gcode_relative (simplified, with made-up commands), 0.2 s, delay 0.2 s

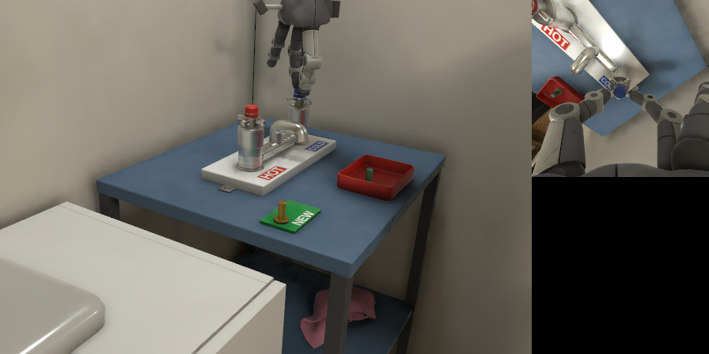R 676 -97 149, 0 0 -100, 81 -59 0, 33, tips 0 -29 176, 30 125 157, 0 27 178, -30 124 157. Base. Camera 51 741 369, 59 -71 -38, -75 -66 4

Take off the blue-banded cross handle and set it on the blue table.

G91 G1 X0.2 Y0.4 Z-6.0 A0.0 B0.0 C0.0 S33.3
